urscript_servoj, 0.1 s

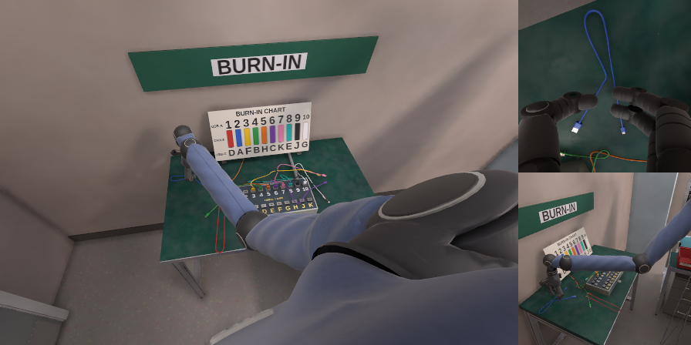R joints 31 -1 -2 66 6 -96 42, 916 -215 37, 1 1 -100, 69 -72 0, 20, tips 0 -22 159, 15 21 160, -15 21 160. Torso joints 942. Base. Head -35 50. Camera 122 -48 953, 52 -37 -77, -57 -82 0
servoj([0.5342, -0.0151, -0.0326, 1.1531, 0.1084, -1.6705, 0.7379])
rq_move(221)
set_thumb([0.000, -0.022, 0.159])
set_index([0.015, 0.021, 0.160])
set_middle([-0.015, 0.021, 0.160])
set_torso([0.942])
set_base([0.000, 0.000, 0.0000])
set_head([-0.6096, 0.8740])

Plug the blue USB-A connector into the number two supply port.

servoj([0.5080, -0.0124, -0.0379, 1.1916, 0.1346, -1.6837, 0.7678])
rq_move(222)
set_index([0.015, 0.020, 0.160])
set_base([0.000, 0.000, 0.0003])
set_head([-0.6075, 0.8730])
